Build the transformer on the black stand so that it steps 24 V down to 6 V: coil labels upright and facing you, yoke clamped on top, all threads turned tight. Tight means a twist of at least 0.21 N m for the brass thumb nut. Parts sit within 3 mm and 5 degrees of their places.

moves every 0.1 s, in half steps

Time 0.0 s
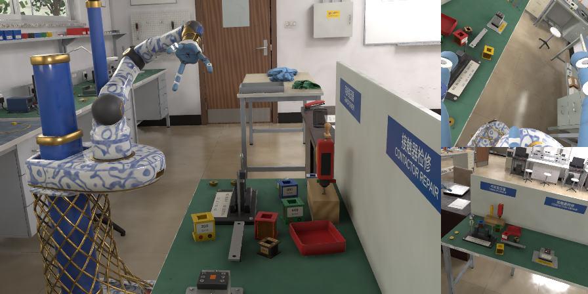C515 R471532628492547412400498508142t500418647i571541647m429541647e411528725

hold
R500498500t500506500i495497500m505497500
Rt500512500i490494500m510494500
R500498500t500511500i490494500m510494500
Rt500509499i491495499m509495499
Rt500506500i491495500m509495500
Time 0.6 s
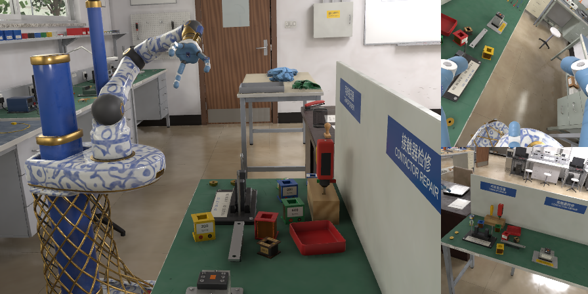C515 R471532628492547412400498508121t500431647i559534647m441534647e411528725

Rt500505500i491495500m509495500
Rt500506500i496498500m504498500
Rt500507500i496498500m504498500 B502496503
Rt500500501i495497500m505497500 B506486511
Rt500512501i478487498m522487498 B511473522
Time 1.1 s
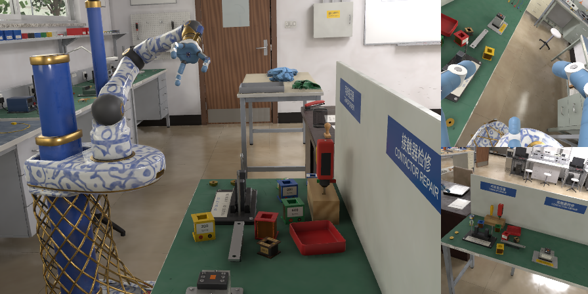C515 R471532628492547412400498508103t500440647i551530647m449530647e410528723

Rt500501500i499500500m501500500 B516462531
Rt500503499i499500500m501500500 B520453538
Rt500497499i510506500m490506500 B522449542
Ri506503500 B523447544
B523448543
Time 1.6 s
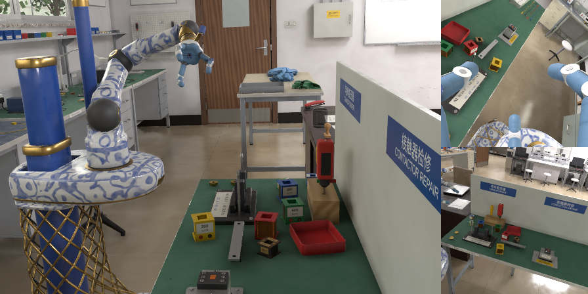C515 R476532612506547412400498492096t500442647i548528647m453528647e402528698

B521453539
B517462531
Rm499500500 B512473522
B506486512
R500498503
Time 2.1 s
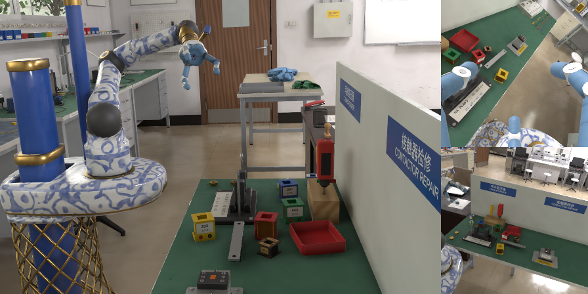C515 R482532601515547413402498482099t500442647i549529647m451529646e399528679

hold
hold
hold
hold
R501498502500498503500
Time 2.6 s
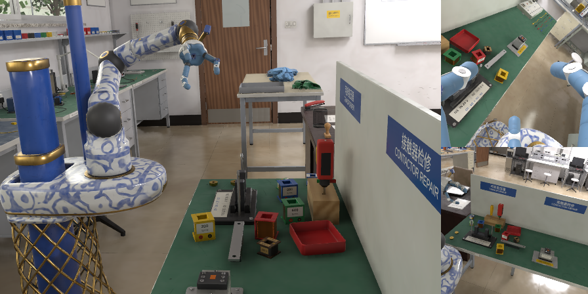C515 R482532602515547413402498482099t500442647i549529647m451528646e399528679

R504496502500496506500
R508494503502492511500
R514492504502486517500e502482490
R518488506501480523500e504480489
R521486509500474531500e501470483
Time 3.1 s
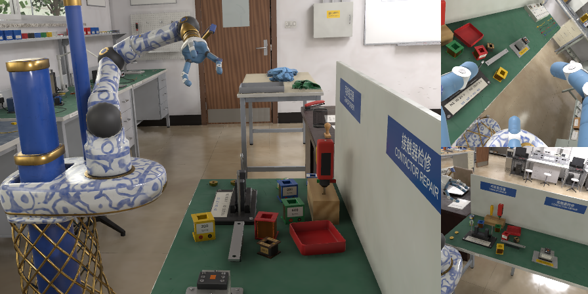C515 R485530603518550415406485471099t500442647i549529647m451528646e400524677

R525482508502468536500e500460476
R528478508500464540500e502456472
R532474510500458543500e503452466
R535470510499454545500e503450461
R536468508498448547500e506448455
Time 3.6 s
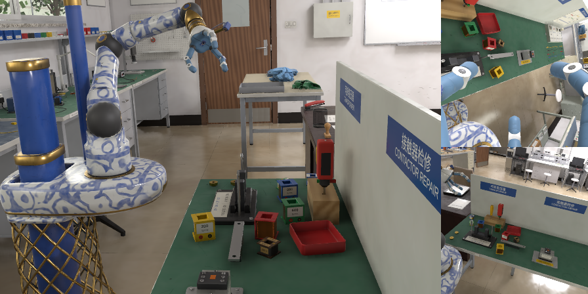C515 R493524606526559423435452441099t500442647i549529647m451528646e401511668

R538464507495442549500e507446449
R537458503492438549500e506444442
R536454496492434549500e507440431
R534450484491430548500e508440420
R528450468489426546500e507440407
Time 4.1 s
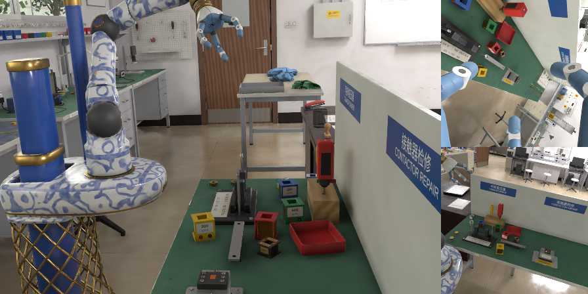C515 R504512607538570439507432427099t500442647i549529647m450528646e404495651

R526452454491424545500e508442396
R524456439491422542500e513448386
R525464434492422536500
R526478435495420531500
R535498436495420528500
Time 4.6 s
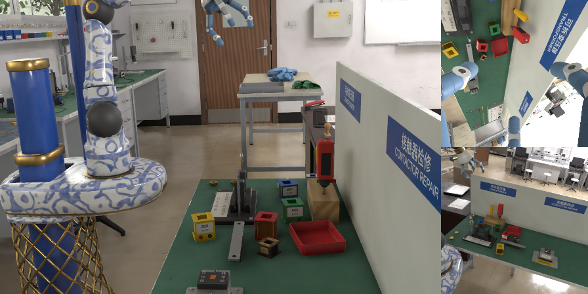C515 R510502594546581463571442460099t500442647i549529647m450528646e408482619

R543518439494418526500
R552538447492418525500
R560558456491420523500e570510416
R565576465490420525500e583520434
R568588481488420523500e587528451
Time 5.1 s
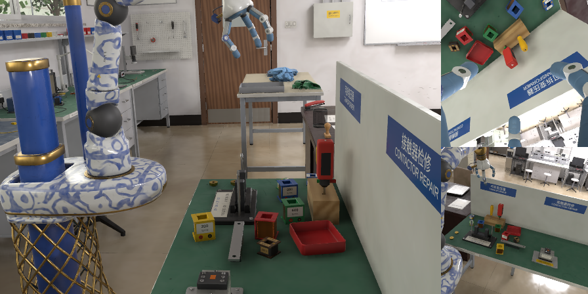C515 R524512580541591493588463529099t500442647i549529647m450528646e426483594

R565594489489424520500e586532465
R560600499487424519500e587536478
R556600510486428517500e583540492
R547596518486432517500e578542504
R541592523487436516500e570540511
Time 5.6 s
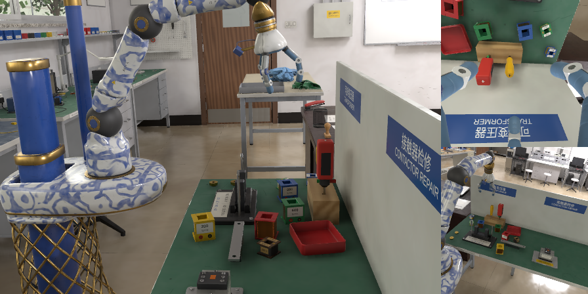C515 R541541581519598506545486588099t500442647i549529647m450528646e450494589

R535588525489442515500e564540516
R528578523490448513500e554538520
R522568526492452512500e546534523
R517558523492460509500e538528523
R511548519494468508500e528524521
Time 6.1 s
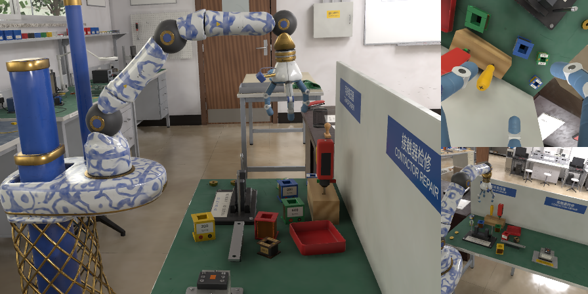C515 R548563587504600503498497600099t500442647i549529647m450528646e465505594

R509536516495474507500e523520517
R506524510497482505500
R502514506497490503500
hold
hold
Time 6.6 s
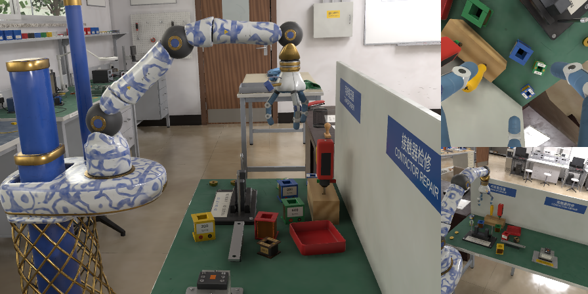C515 R550569590500600500483500599099t500442647i549529647m450528646e469508597

R500498500500500500500
hold
R500502500
R497522500500500497500
R494548500501500492500
R494578500498500486500
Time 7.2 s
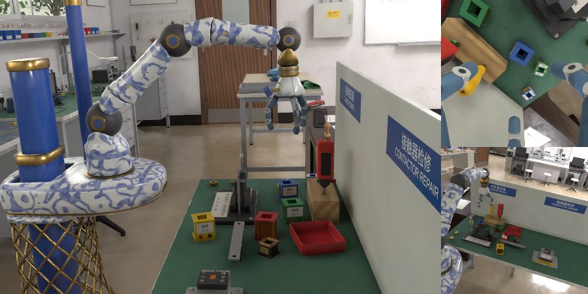C515 R549575590503600500483500599099t500442647i549529647m450528646e467506597

R497602500497500484500
R501612502500500497500
R506610500502502514500
R507588499502500514500
R503562500501498507500
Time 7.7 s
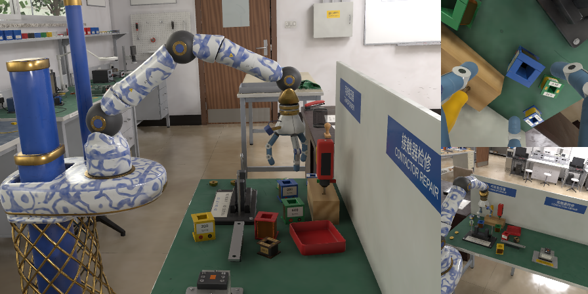C515 R550603590501600500484500599099t500442647i550529647m450528646e473513596

R498528501
hold
R500500500
hold
R498498501t500502500i499499500m502499500
R495488512t500504500i496498500m505497500
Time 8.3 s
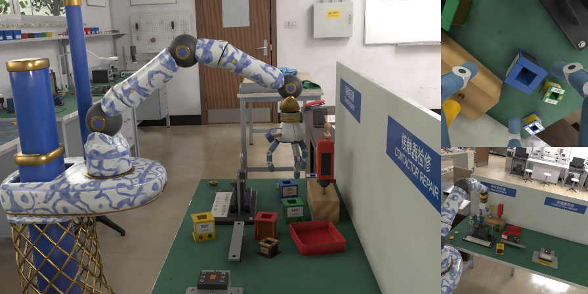C515 R550606590500600500483500599098t500442647i549528647m451528646e474515596

R491478523500502500500t500502500i499500500m501499500
R491492526500504500500t500504500i495497500m505497500
R493516522t500499500i501500500m499501500
R496518514501502502500t500499500i501500500
hold
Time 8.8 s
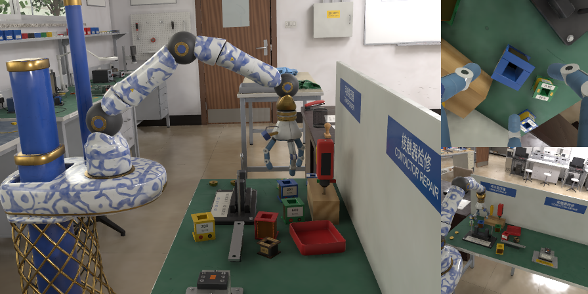C515 R548607596500600500485500599093t500445647i547527647m453527647e473513598

hold
R500524500t500502500i498499500m502499500
R500546500499500498500t500505500i496498500m504497500
R500550500
R498544501t500504500i496498500m504497500
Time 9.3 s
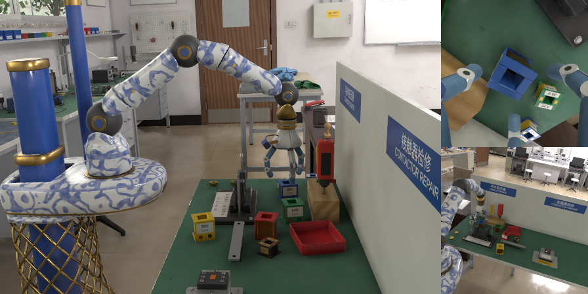C515 R548614596500600500486500599087t500448647i545526647m456525646e475516598

R500536500t500504500i496498500m505498500
R500526500t500504500i496498500m505498500e509512508
R499518498t500505500i496498500m505498500
R500510500t500505500i496498500m504497500
R500504500t500505500i496497500m504497500
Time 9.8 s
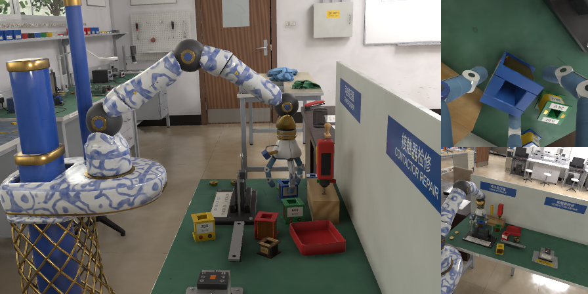C515 R548621596500600500486500599074t500455647i540523647m462522647e477519599

R500502500t500505500i496497500m504497500
Rt500505500i495497500m504498500
R500500500t500505500i495498500m504498500
Rt500505500i495497500m504498500
Rt500501500i500500499m504498500
Rt500501500i498499500m501500500
Rt500508498i490494497m508495498
Rt500515496i481490495m516491495
Rt500519494i477487492m521488492
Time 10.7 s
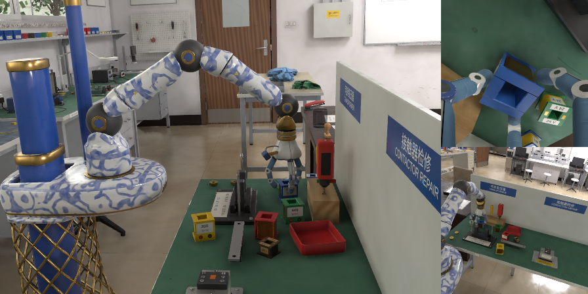C515 R548622596500600500486500599059t500463647i533519647m468518646e477519599

R500498500
R500492500m521489492
R500480500
R500462500
R500450500
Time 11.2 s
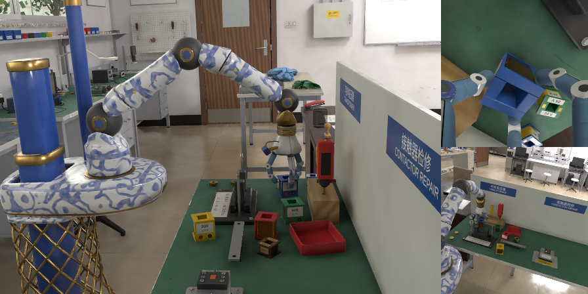C515 R548616596500600500486500599058t500464646i533519647m469518646e476517599

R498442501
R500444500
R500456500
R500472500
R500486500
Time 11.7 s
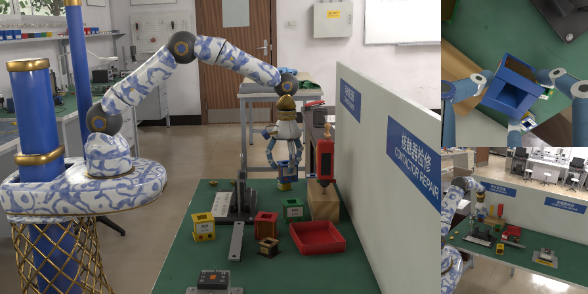C515 R548606596500600500486500599058t500464646i533519647m469518646e473512599

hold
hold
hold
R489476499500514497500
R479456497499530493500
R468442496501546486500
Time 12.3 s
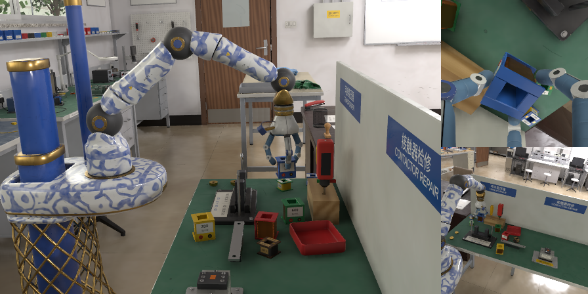C515 R546601596503600500497501600053t500468645i533516646m469515646e469508600

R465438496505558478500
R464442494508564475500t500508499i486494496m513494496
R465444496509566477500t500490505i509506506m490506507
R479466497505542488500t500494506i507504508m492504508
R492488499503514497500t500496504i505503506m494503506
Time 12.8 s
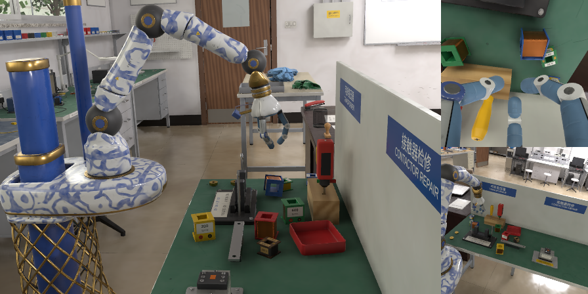C515 R538587595522598499546491588023t500477644i515509643m485509643e450493603

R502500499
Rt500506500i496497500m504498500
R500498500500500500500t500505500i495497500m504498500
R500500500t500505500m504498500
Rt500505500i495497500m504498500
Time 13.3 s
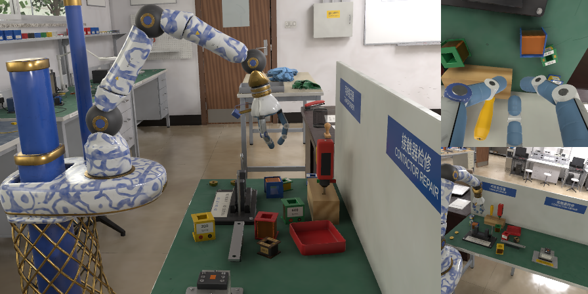C515 R538586594522598499549490587020t500480647i515508647m485509646e450493603

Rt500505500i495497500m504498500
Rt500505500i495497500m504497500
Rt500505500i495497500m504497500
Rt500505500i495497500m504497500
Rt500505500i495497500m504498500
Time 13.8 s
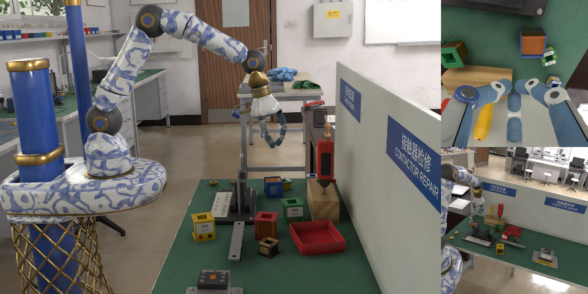C515 R538586594522598499549490587004t500488647i507504647m491505647e450493603

Rt500505500m505498500
R501500502500504500500t500497500i505503499m497502500
R507504505504518502500t500490500i510506499m491505500
R515508508508534503500t500485499i514509499m486508499
R520512511511552506500t500483500i517510500m484509500
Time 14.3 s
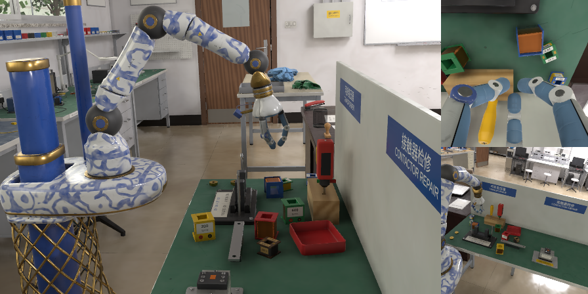C515 R539587595520598499560488579018t500482647i514508647m486508647e452494604

R520514511512564508500t500482500i517510500m483510500
R522514513512570508500t500482500i517510500m483510500
R523512512512574508500t500482500i517510500m483510500
R522512513509576508500t500482500i517509500m484510500
R520512511508576509500t500482500i517509500m484509500
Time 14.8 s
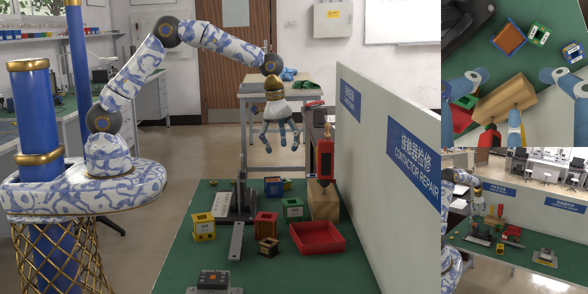C515 R545591599511599499597490522075t500454647i539523647m461523647e462502609

R522512510507576508500
R523514512507576508500
R522514513504570507500
R520514511502562506500m499501500
R518510508501546504500
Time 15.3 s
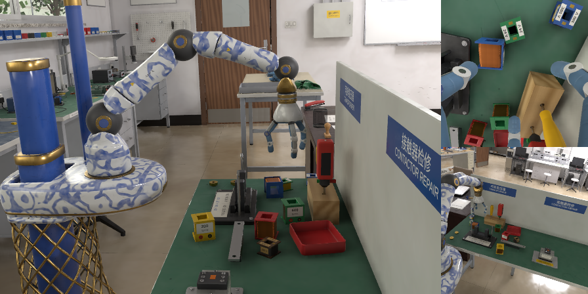C515 R551595602502600500589498455100t500442647i550529647m450529647e472512614

R512506508501530504500
R507504505501514502500
R501502502500504500500
hold
hold
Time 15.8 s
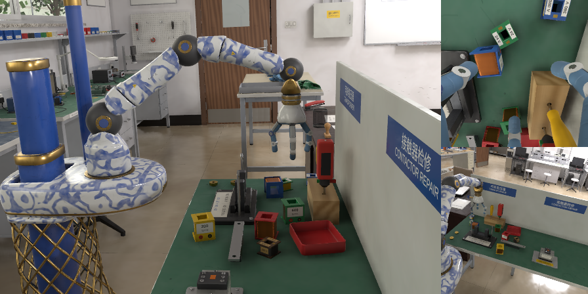C515 R553596603500600500582500442100t500442647i550529647m450529647e474516615

R493502498504484499500
R483504496507468499500
R478506493511452498500
R475508492516438497500
R475510492517430496500e488482468
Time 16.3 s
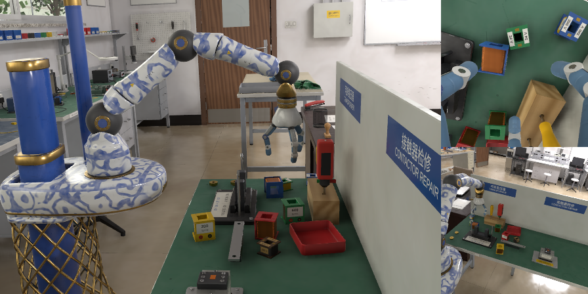C515 R548597602500600508597502475100t500442647i550529647m450529647e471511609

R475510492518426493500
R479508491518428490500
R481508490518426487500
R484510490518428484500
R485512489518428482500
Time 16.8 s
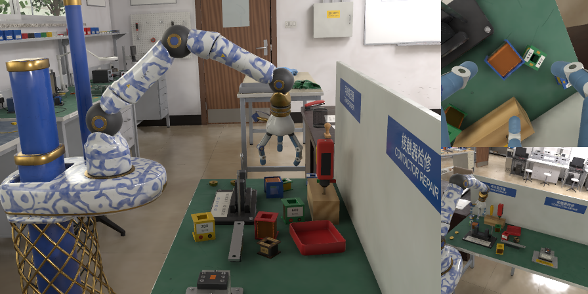C515 R543600601500597525590489543100t500442647i551529647m450529647e469508598

R487512485517428480500
R488512484519430479500
R488512484519430476500
R490514482518430472500
R490514482518436472500
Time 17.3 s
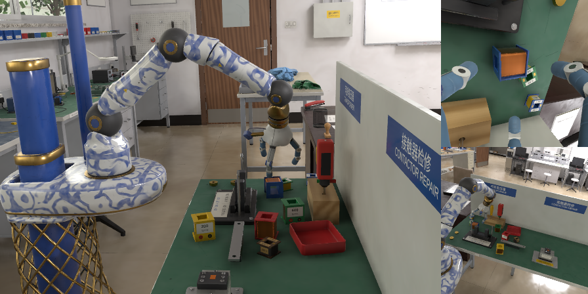C515 R540603597500591541538462584100t500442647i551529647m450529647e468510584

R493514482516442473500
R494512484513454478500
R497508487510470484500
R498504494505486490500
R499500498500496497500
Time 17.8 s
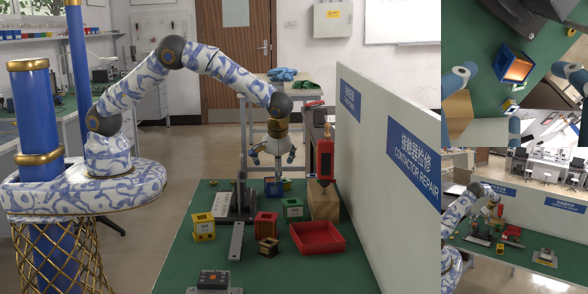C515 R538606593499586550498450586100t500442647i551529647m450529647e468514575

hold
hold
R501516507500502500500t500503500i498499500m502499500
R502530517500504500500t500506500i496498500m503498500e509508511
R501538523498504501500t500505500m503498500
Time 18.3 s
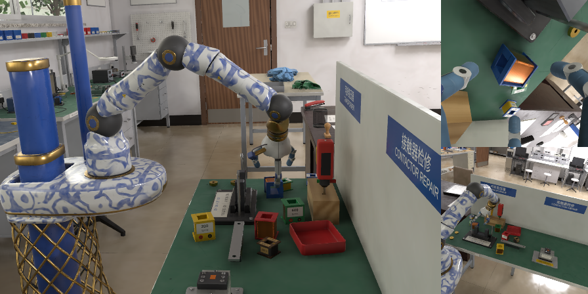C515 R538609595500586550499450586096t500444647i549528647m451528647e469515576

R500540524498504501500i496498500m504498500
R500538521t500501500i496498500m504498500
R500536521t500501500i496498500m504498500
R500534521t500502500i496498500m504498500
R500528516t500503500i496498500m504497500
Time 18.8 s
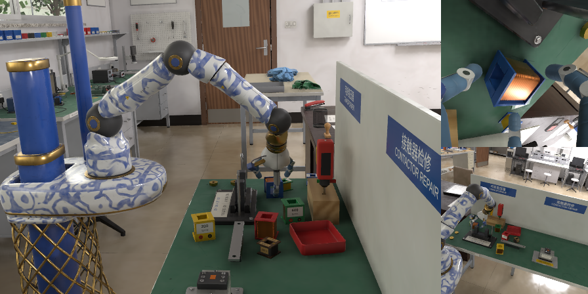C515 R538620602500587550500450587086t500448647i544525647m457525647e472519578

R499514508t500504500i496498500m504497500
R500504503t500505500i496498500m504497500
Rt500505500i496498500m504498500
Rt500505500i496497500m505498500
Rt500505500i496497500m505498500
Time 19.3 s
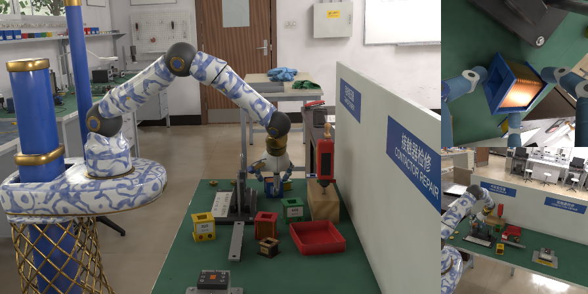C515 R538622603500587550500450587073t500455647i538522647m462522647e473520578

Rt500505500i495497500m505497500
Rt500505500i495498500m505497500
Rt500505500i499500500m505497500
Rt500505500m505497500
Rt500506500m501499500
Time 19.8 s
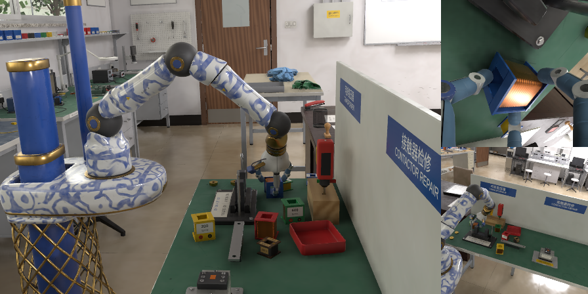C515 R538622603500587550500450587061t500462647i536520647m468519647e473520578

Rt500506500
Rt500506499m500500499
Rt500506500
Rt500505500
R500496500t500504500
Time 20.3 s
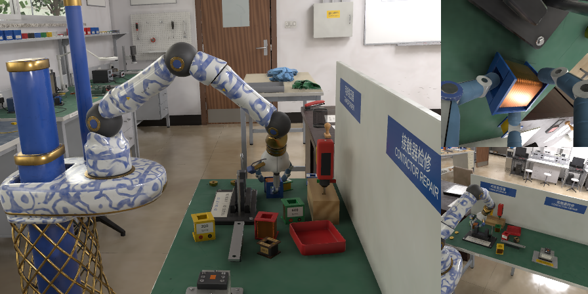C515 R538622603500587550500450587056t500471647i536520647m467519647e473520578

R500482500t500505500
R500466500t500505500
R500450500t500501500i498499500
R500442500t500506497i491495498m509495498
R500448500t500511495i483490495m517490495
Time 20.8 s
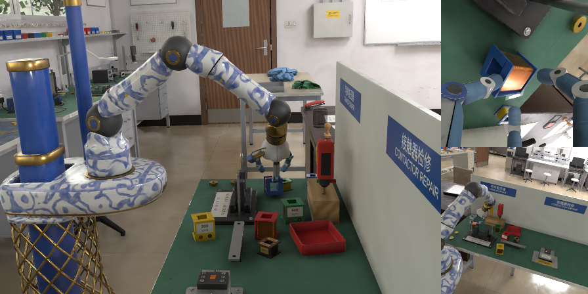C515 R539612603500587550501450587050t500475646i533519647m469518646e470515579

R500464500t500510496i487493496m513493496
R500480500t500508498i490495497m509495497
Rt500494503i504502503m495503503
Rt500497504i502501504m497502504
Rt500498503i501500503m498501503
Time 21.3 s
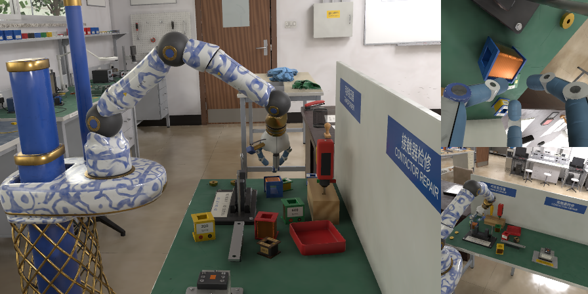C515 R538607603500587550500450587031t500481645i523514646m478513645e468513580

Rt500502501
Rt500504500i496498500m503498500
Rt500504500i496498500
Rt500504500i496498500m503498500
Rt500504500i496498500m503498500
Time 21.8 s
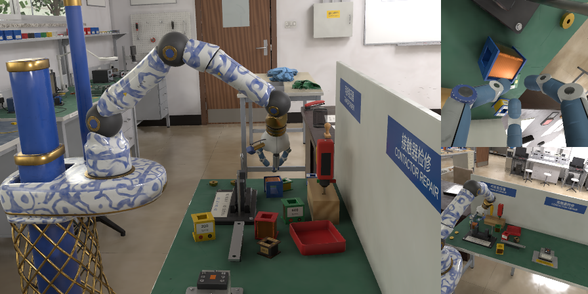C515 R538607603500587550500450587022t500486646i519511647m481511646e468513580

Rt500504500i496498500
Rt500504500i496497500m503498500
Rt500504500i496497500m503498500
Rt500504500i496497500m503498501
Rt500505500i496498500m503498500
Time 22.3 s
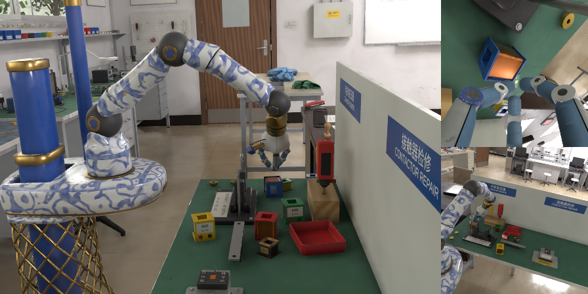C515 R538607603500587550500450587011t500492646i513507647m485508646e468513580

Ri495498500m504498500
Ri495498500m505498500
R499500498t500493500i499500500m502499500
R501510492t500487500i505503500m496502500
R503518482502498499500t500483500i511506499m490505500
